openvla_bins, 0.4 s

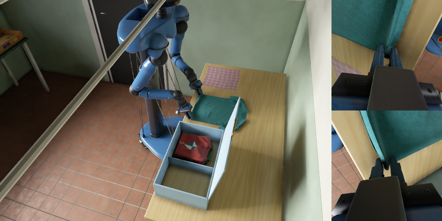R 192 51 1989, 47 73 50, 81 -13 -57, 19. L 293 -143 2175, 47 73 50, -81 13 57, 16. Base. Camera 1469, -7 -71 -70

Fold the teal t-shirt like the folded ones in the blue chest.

116 122 129 130 127 129 61 116 122 129 129 127 130 62 128 128 128
